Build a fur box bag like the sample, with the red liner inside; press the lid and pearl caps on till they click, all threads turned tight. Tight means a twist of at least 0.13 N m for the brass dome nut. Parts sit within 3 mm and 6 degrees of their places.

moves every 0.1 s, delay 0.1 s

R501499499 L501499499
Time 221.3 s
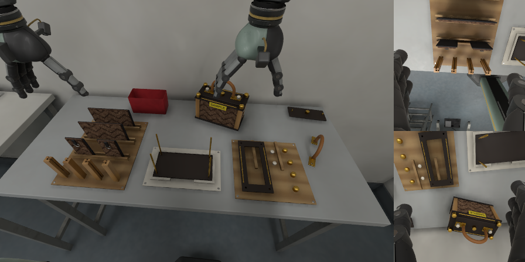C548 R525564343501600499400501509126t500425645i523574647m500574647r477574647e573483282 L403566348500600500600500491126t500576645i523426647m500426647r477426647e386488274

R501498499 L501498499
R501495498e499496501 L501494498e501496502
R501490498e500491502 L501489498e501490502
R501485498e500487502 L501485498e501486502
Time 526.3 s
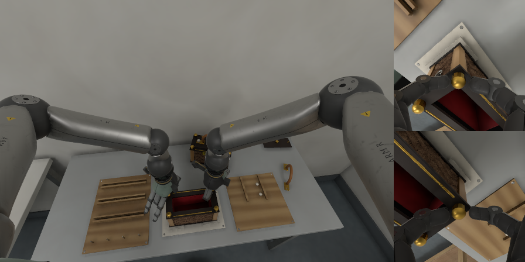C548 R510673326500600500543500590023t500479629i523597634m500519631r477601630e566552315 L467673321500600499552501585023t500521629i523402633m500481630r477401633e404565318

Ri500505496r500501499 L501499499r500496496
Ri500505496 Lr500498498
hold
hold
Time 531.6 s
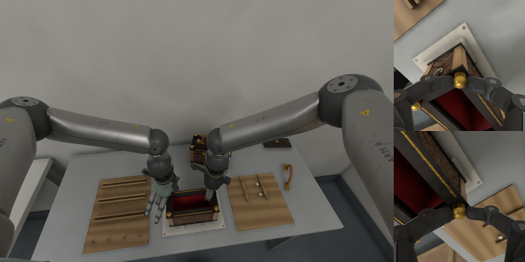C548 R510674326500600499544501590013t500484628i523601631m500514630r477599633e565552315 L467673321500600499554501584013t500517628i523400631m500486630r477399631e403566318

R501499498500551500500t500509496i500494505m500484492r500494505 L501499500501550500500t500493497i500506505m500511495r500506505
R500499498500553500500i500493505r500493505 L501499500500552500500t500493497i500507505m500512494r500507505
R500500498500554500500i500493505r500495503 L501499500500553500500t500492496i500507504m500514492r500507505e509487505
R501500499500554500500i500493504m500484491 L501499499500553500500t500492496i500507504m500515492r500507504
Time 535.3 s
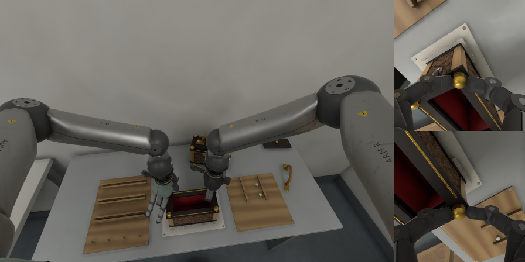C548 R510675326500600499537501593015t500483629i523602629m500515631r477599632e565552315 L467674322500600500547500588015t500517629i523399631m500485631r477401633e403567318

R501499498500521500500t500507495i500494505m500486491r500497502 L500499499500521500500t500492495i500505504m500516491r500503503
R501500498500540500500t500508495i500494505m500485491r500495504 L500499499500539500500i500505504r500505503
R500499498500551500500t500509496i500494505m500484491r500495504 L501499499500549500500t500491496i500504503m500516491r500504503e507488506
R500499498500554500500i500494505r500497502 L501499499500553500500i500503502r500505504
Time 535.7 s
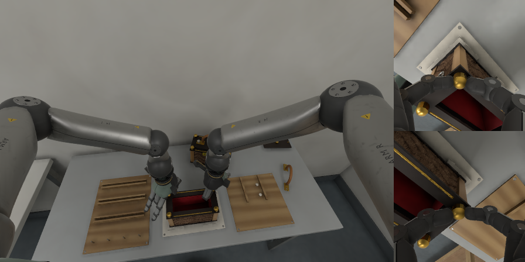C548 R510675326500600499564501577012t500484627i523597633m500513630r477594637e568555314 L467674321500600499572501570012t500516628i523407637m500486630r477406637e404566318

R500499498500553500500i500493505r500498502 L501499500500553500500i500502501r500507504
R500500499500554500500i500493504r500498501 L501499500500554500500r500503502
R500500499500555500500i500494504r500498501e505514497 L501499499501554500500
R500500499500554500500i500494504 L501499499500553499500
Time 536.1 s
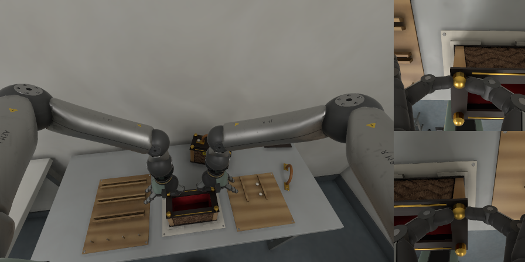C548 R510673326499600499600501506012t500484628i523589639m500514630r477590639e572561313 L467673322499600500600501496012t500516628i523414642m500486630r477415642e407559320

R500500499500554500500i500494504 L502499499500553500500
R500500499500551500500i500497501 L502499499500550500500e510488504
R500500499501532500500 L502499499500531500500
Ri500500499 L502499499500511500500
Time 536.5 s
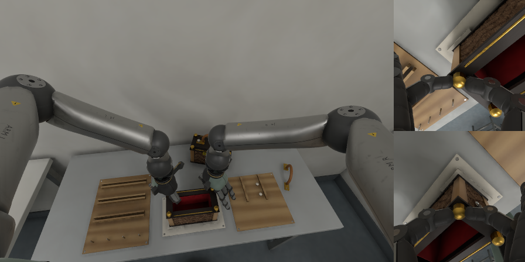C548 R510674326499600499574500433012t500484628i523583643m500514630r477584643e575568311 L467673322500600500568500427012t500515628i523415643m500486630r477414642e410555322

R500500499500501500500i500496502
hold
Rt500506497m500487493r500504498 Lt500494497i500497498m500513493r500498499
Rt500502499i500501499m500495498r500501499 L502499499500499500500t500498499i500499499m500505498r500499500
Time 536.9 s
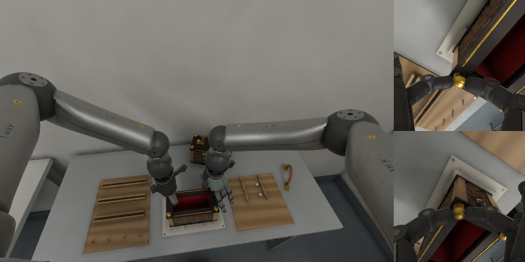C548 R510674326499600500567500425012t500484628i523580644m500514630r477584643e575569311 L467674322500600500560500420012t500515628i523415643m500486631r477413642e410554322

R501500499500499500500t500499500i500503498m500500501r500499500 L502499499500498500500t500501500i500499500m500500501
R501500499500498500500m500501500 Lm500499500
R501500499500494500500t500499500 L501500499500494500500t500501500i500498499
R500500499500477500500t500499500m500500499r500502499 L501500499500477500500t500501500m500500499
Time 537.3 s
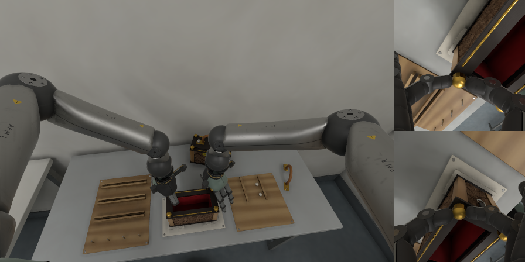C548 R510674326499600500568500427015t500483628i523582643m500516631r477584643e575569311 L467674322500600500562500422015t500517628i523415643m500484632r477414642e410555322

R500499499500459499500t500496500i500504498m500503499r500504498 L501499499500459500500t500504500i500498499m500498499r500497498
R500499499500449500500t500495500m500505499 L500499498500449500500t500504500i500498499m500496499
R500499498500447500500m500504500 L499500498500447500500e494511497
R501499498500446500500t500498501i500509495r500507495 L500499499500448500500i500496497r500495497
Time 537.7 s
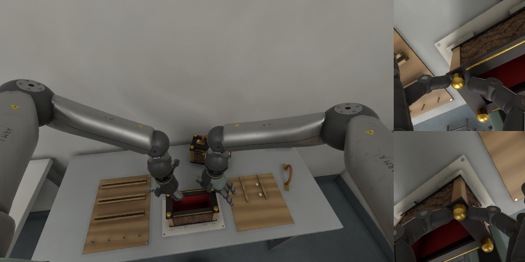C548 R509674326500600499596500471020t500480628i523585642m500518630r477587641e572565312 L467674322500600500593500463020t500519628i523414642m500482631r477414642e407558321

R501499499500445500500t500500501i500512492m500500501r500510493 L500499499500447501500i500490493m500500501r500494496
R500499499500445500500i500512491r500509493 L501499499500446501500i500492494m500501500r500489492
R500499499500445500500i500509493r500508493 L501500499500446500500i500488491r500493495e497510497
R501499499500446500500i500506495r500506495 L501499499501447500500t500500501i500491493r500495496
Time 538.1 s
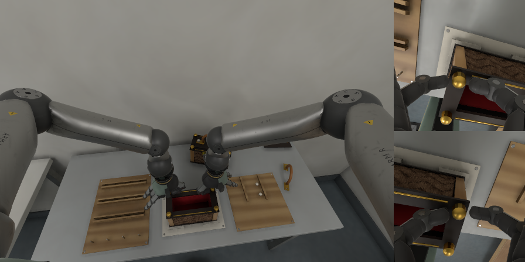C548 R510674326500600499587500550024t500479629i523596635m500520631r477596635e569558314 L467673322499600499591501541023t500521628i523408638m500480631r477407638e405563319

R501499499500451500500r500505496e489482502 L500499499501451500500i500493494r500495496
R501499499500470501500 L500500498500470500500r500495495
R501499499500489500500i500503497 L500499499500489500500i500497497r500495496
R501499499500498500500 L501499499r500497497
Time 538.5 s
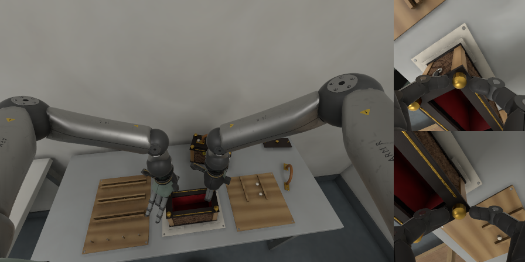C548 R510673326500600500537501593023t500479629i523599632m500520631r477602629e565550315 L467673322500600500547500588023t500521629i523400632m500481630r477400632e403566318

Li500496496
Lr500496497
Rt500502500i500503497m500498499 Lt500498500i500497497m500501500r500497497
R500500498500501500500t500505500m500494499 Lt500495500m500505500
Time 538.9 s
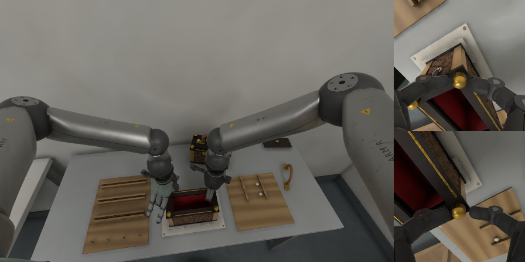C548 R510673326500600499535501594023t500479629i523600632m500520631r477602629e565550315 L467673322500600500545500589023t500521629i523400632m500481630r477400631e403566318

R500500498500502500500m500495500 L500499499500501500500
Rt500504500m500495500 L501499499500502500500t500496500i500497497m500505500
R501499499500501500500t500503500i500503497m500501500 Lt500502500m500502500
R501499499500502500500t500501499i500502498m500494497 L500499499500501500500t500498498i500498498m500506497r500502502
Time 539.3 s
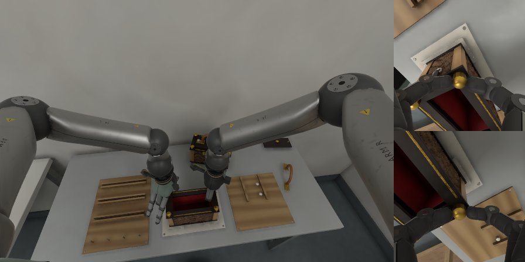C548 R510673326500600499536501593015t500483629i523600632m500516631r477602629e565551315 L467673322500600500547500588015t500517629i523401632m500484631r477397629e403566318

R501499499500505500500t500505496i500499501m500488493r500496503 L500499499500505500500t500494496i500501500m500511494r500505505
R501500499500522500500t500508494i500496503m500483490r500493506 L501499499500522500500t500491495i500504503m500515491r500506505
R501500498500540500500i500494504m500485492r500494505 L501499499500539500500i500505504r500506505
R500499498500550500500t500509496i500494505m500485492r500494505 L501499499500549500500t500491495i500504503m500515492r500506505e507487505
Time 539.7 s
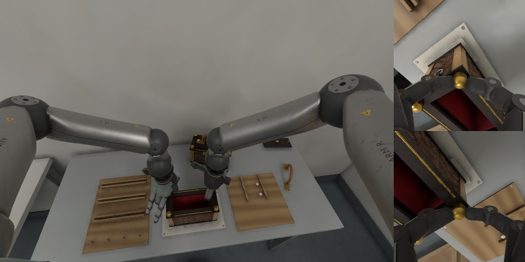C548 R510673326500600499550501586012t500484628i523597634m500514630r477599632e566552315 L467673321500600499559501580012t500517628i523405636m500487630r477401633e404565318

R500499498500553500500i500493504r500494505 L501499499501553500500r500506505
R500500498501554500500i500493504m500484492r500494504 L501499499501553500500t500491496i500502501r500507505
R500500499501554500500t500508495i500493504 L501499499500553500500r500505503
R501500499500554500500i500493504m500484491r500496502 L502499499500553500500i500503502
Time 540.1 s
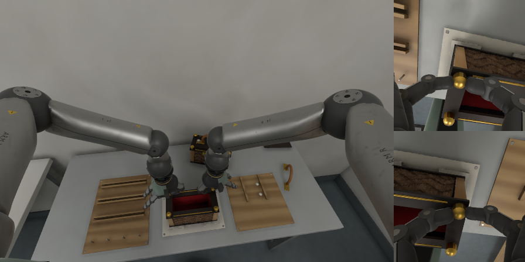C548 R510674326500600500597500526012t500484628i523588640m500514630r477591638e570559314 L467673322500600500599500517012t500516628i523410639m500486630r477408638e406560320

R500500499500555500500i500493504r500495503 L501499499500554500500i500504503r500503502
R500500499500555500500r500494503 L501499499500554500500m500516491r500505503e510488504
R500500499500551500500i500496502r500494503 L502500499500550500500i500501500
R501500499501531500500 L502500499500530500500i500498499r500503501
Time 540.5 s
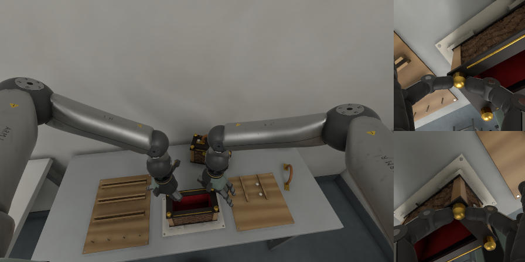C548 R510674326500600499585500447012t500484628i523581644m500514630r477585642e574567312 L467673322500600500580500440011t500515628i523413641m500486630r477413641e409556321

R501500499501511500500r500495502 L501499499500511500500r500502501
Lr500503501
hold
Rt500507497i500499500m500488494 Lt500494497m500512493
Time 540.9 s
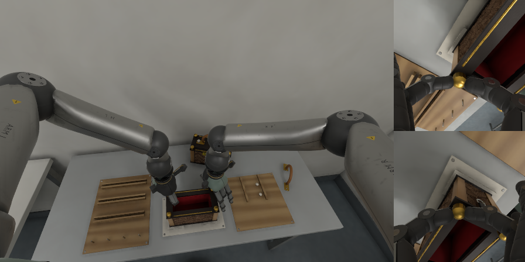C548 R510674326500600500567500425012t500484628i523579645m500514630r477579644e575569311 L467674322500600500561500421011t500515628i523413641m500486630r477419644e410554322

Rt500502499m500496498r500501500 Lt500498499i500499500m500505498r500499500
R501500499500498500500t500499500i500501500m500500501 L502500498500499500500t500501500i500501500m500500501r500498499
Ri500501500m500501500 L502500499500498500500m500499500r500498499
R500499499500495500500t500499500 L501499499500494500500t500501500i500501501
R500499499500477500500t500499500m500501499 L501499499500478501500t500501500i500499500m500500499
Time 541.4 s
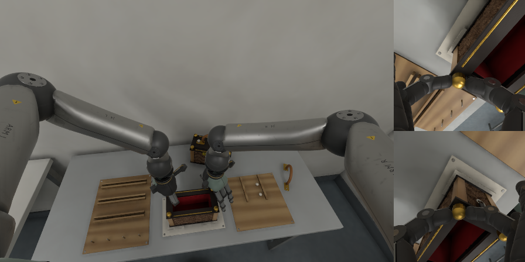C548 R510674326500600500568500427015t500483628i523579645m500515631r477580644e574569311 L467674322501600500563499422015t500517628i523414642m500484631r477417643e410555322

R501499499500459500500t500497500m500503500 L500499499500460501500t500503500m500498499
R501500499500450500500t500495500m500504500 L500500498500450500500t500504500m500497499
R500499499500446500500m500503500 L500500498500447500500e494511497
R499499498500446500500t500498500i500504498r500504498e491482505 L500499499500447500500t500502500m500499500
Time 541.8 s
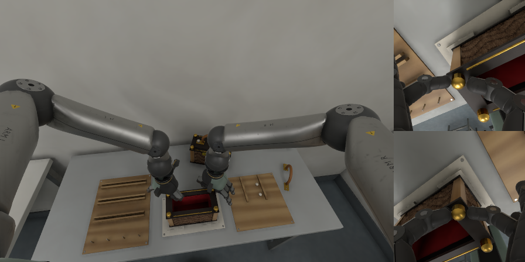C548 R510674326500600500595500470020t500480628i523579645m500518631r477580644e573565312 L467674322500600500593500462019t500519628i523413641m500482630r477417643e407558321

R500499499500445500500i500513493r500513492 L500499499501446501500i500494496r500493496
R501499499500446500500t500501501i500514492r500516490 L500499499501447501500r500487492
R501499499500446500500i500511492r500513491 L501499499500447500500t500501501i500489492r500487491
R501499499500446500500i500507494r500510492 L501499499500447500500i500493495r500489491e496509497
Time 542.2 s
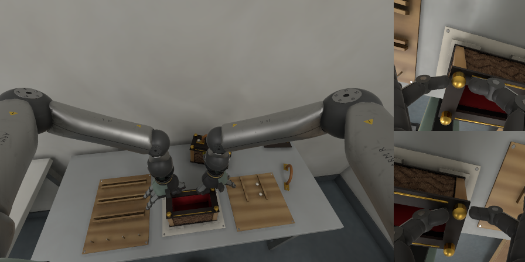C548 R510674326500600500581500558023t500478629i523591639m500519631r477593637e568555314 L467673322499600500587501550022t500520628i523408638m500481630r477408638e405564319

R500499499500450500500i500509493r500507494 L500500499500450500500r500492494
R500499499500468500500i500509493r500505496 L500500499500468500500i500495496r500494496
R501499499500489500500 L500499499500489500500i500495495
Rr500502499
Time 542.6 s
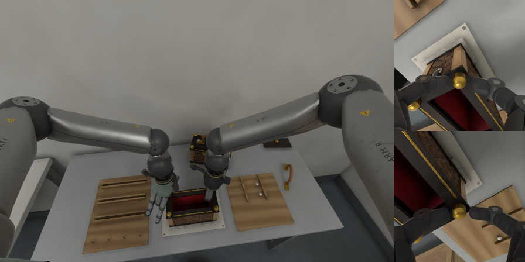C548 R510674326500600500535500594022t500479629i523602630m500519631r477601630e565551315 L467673322500600499545501589023t500521629i523401632m500481630r477398629e403566318

Li500497497r500499499
Ri500502498 Li500498498
hold
Rt500504500i500502498m500497500 L501499499500501500500t500496500i500496496m500503500
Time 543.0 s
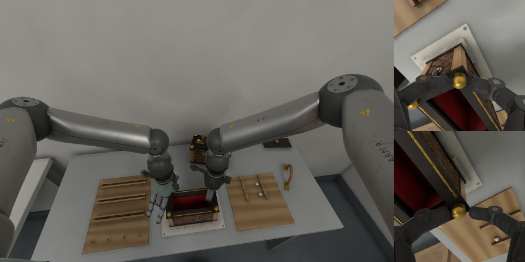C548 R510674326500600500535500594022t500479629i523601631m500519631r477603629e565551315 L467673322500600499545501589023t500521629i523401633m500481630r477399631e403566318

R500499498500501500500t500505500m500495500 Lt500495500m500505500
R500500498500502500500m500495500 L501499499501502500500
R501500499500502500500t500504500m500495500 Lt500496500m500505500
R501499499500502500500t500500499m500497499 L500500499500501500500t500499500m500499500
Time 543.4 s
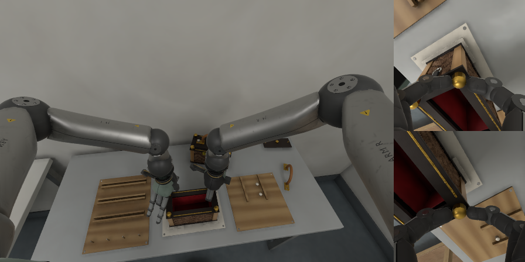C548 R510674326500600500536500593016t500483629i523600631m500516631r477603629e565551315 L467673322500600500547500589016t500518629i523402633m500484631r477399631e403566318

Rt500503497i500500499m500492495r500497502 L500500499500502500500t500499498i500496497m500506497r500499499
R500500499500512500500t500507495i500497503m500486492r500494505 L500500499500513500500t500495496i500499499m500512493r500502502
R500500499500532500500t500509495i500494505m500485491r500494505 L500499499500531500500t500492495i500503503m500516491r500506505
R500499498500546501500t500509495i500494505m500485492r500494505 L501499499500545500500i500506505r500507506
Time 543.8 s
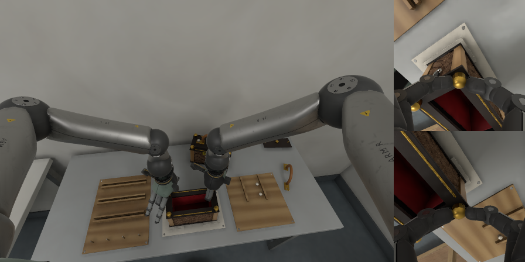C548 R510674326500600499544501590013t500484628i523598633m500514630r477600632e566552315 L467673322500600500554500584013t500517628i523401632m500486630r477400632e403566318

R500499498500552501500t500509496i500494504r500494505 L501499499500550500500t500491496i500506505m500515492r500507506e507488505
R500499499500554500500i500495503r500493505 L501499499500553500500i500506505r500506504
R501500499500554500500i500496503r500493505 L501499499500554500500i500505504r500504503
R501500499500555500500i500494504r500496503 L501499499500554500500r500504503
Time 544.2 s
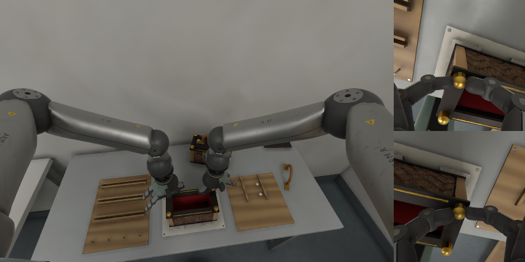C548 R510674326499600499593501536012t500485628i523590639m500514630r477593638e570559314 L467673321500600500596500527012t500516628i523407637m500486630r477409638e405561320

R501500499500555499500i500495503r500497502 L501499499500554500500e510487505
R500500499500554499500i500499501r500499500 L501499499500553500500r500501501
R500500499501554500500i500499500 L502499499500553500500
R501500499501541500500r500499501 L502499500500541500500
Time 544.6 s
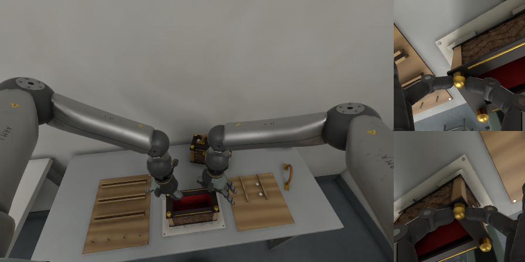C548 R510673326500600499585500447011t500485628i523587642m500514630r477587641e574568312 L467673322500600500580500441012t500515628i523412641m500486630r477412641e410555322

R501501499500520500500i500499500r500495503 L502499499500520500500
Ri500497501r500496502 L501500498500505500500
R501501499500501500500i500496502r500499500
Ri500495502r500499500
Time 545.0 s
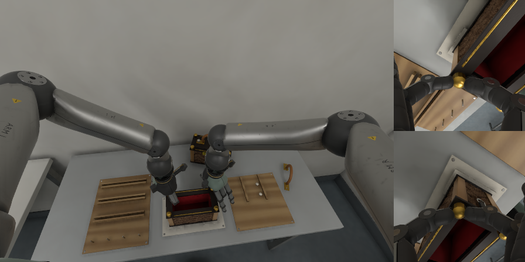C548 R510673326500600500567500426011t500485628i523584642m500514630r477584643e575569311 L467673322500600500561500421011t500515628i523412641m500486630r477412641e410554322

Ri500495502r500497501
R501499499
Rr500496502
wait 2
R501501499500499500500t500505497m500491495 L501501498500499500500t500496498i500499500m500510495
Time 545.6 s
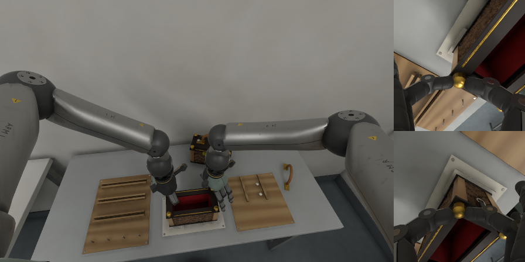C548 R510673326500600500567500425011t500485628i523578645m500513630r477579645e575569311 L467673322500600500561500421011t500515628i523412641m500486630r477412641e410554322

R501501499500498500500t500501499m500498499r500501499 L501501498500498500500t500499500m500502500r500499500
Rt500499500m500500501 L501501498500498500500t500501500m500500501
R501501500500495500500m500501500 L501501498500495500500i500500501m500499500
R501501499500477500500t500499500m500501500 L501500498500478500500t500501500r500500501
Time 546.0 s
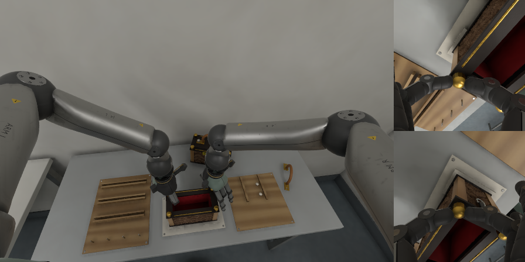C548 R510673326500600500568500426012t500484628i523578645m500514630r477579644e575569311 L467673322500600500562500421013t500515628i523412641m500484631r477413641e410554322

R501501499500459500500t500498500m500501500 L500500498500459500500t500502500i500501500m500500499
R500500499500449500500t500495500m500504500 L500500499500450500500t500505500m500498499r500501500
R500499498500447500500t500495500m500504500 L500500498500448500500
R500499498500446500500 L500499498500447500500t500503500m500498499e496510497
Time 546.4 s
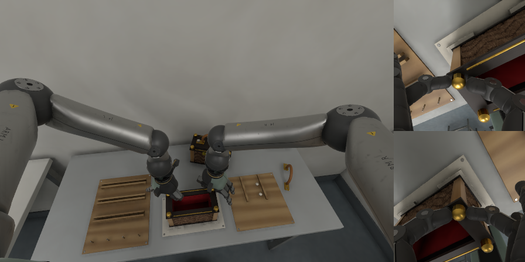C548 R510674326500600500595500470017t500481628i523578645m500516630r477580644e573565312 L467673322500600500592500462017t500518628i523415643m500483630r477414642e407558321

R500499499500446500500t500499500i500511494r500509495 L500499499500447501500t500501500i500494497m500499500r500496497
R500499499500445500500i500517491r500516491 L501499499500447501500i500487492r500488492
R500499499500446501500t500501501i500516490r500516490 L501500499500447500500t500501501i500491494r500489493
R501499499500447501500i500513491r500513491 L500500499500448500500i500488491r500485489
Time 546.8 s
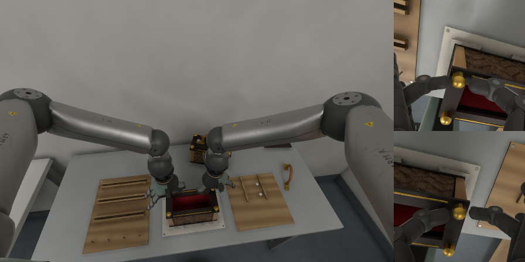C548 R510674326500600500586500550023t500478628i523587640m500519630r477588640e570559314 L467673322500600500591501540022t500520628i523412641m500481630r477415643e405563319

R501499499500450500500i500509493r500508494e488482503 L500499499501451500500i500491493r500492494e497508497
R500499499500469500500i500506495r500505496 L501499499501470500500i500493494
R500499499500489500500r500502498 L500499499500489500500i500496496r500496496
R501500499500498500500i500501499 Lr500496496
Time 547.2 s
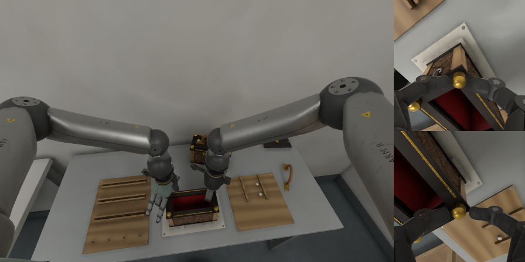C548 R510674326500600499536501593022t500479629i523601631m500519630r477602630e566552315 L467673322500600500547500588023t500521629i523400632m500481630r477403634e403566318

Ri500504497r500501499 Li500496496
R501499499r500503497 Li500498498r500498498
Ri500502498r500503497
L501499498
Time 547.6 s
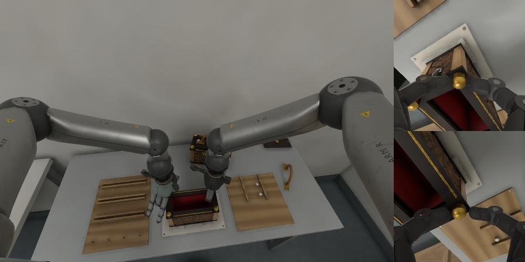C548 R510674326500600499535501594022t500479629i523603629m500519630r477601631e566552315 L467673322500600500547500589023t500521629i523402633m500481630r477404635e403566318

Rr500503497 L502499498i500495495r500496497
hold
Lr500495496
Lr500496496
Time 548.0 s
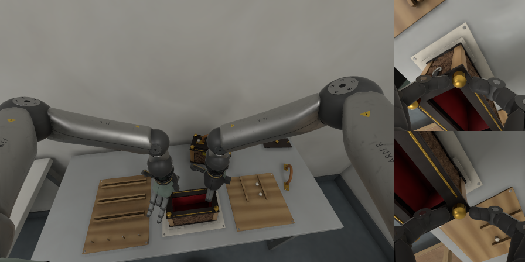C548 R510674326500600499535501594022t500479629i523603629m500519630r477600631e566552315 L467673321500600500547500588023t500521629i523403634m500481630r477402634e403566318

Lr500496497
Lt500498500m500501500
Lt500495500m500504500
hold
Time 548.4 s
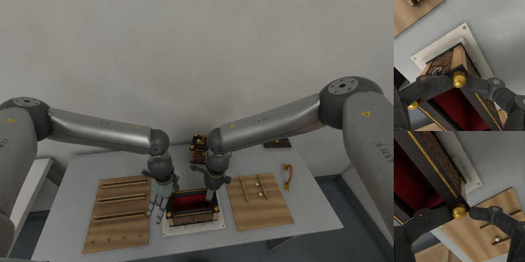C548 R510674326500600499535501594022t500479629i523603629m500519630r477600631e566552315 L467673321500600500547500588021t500520629i523402633m500481630r477399630e403566318

Lt500496500m500504500
Lt500497500m500500501
Lt500499499m500504498
Lt500493495i500498498m500514492r500505504
Lt500488492i500501501m500523485r500506505
L500499499500501500500t500486491i500504503m500524484r500506505
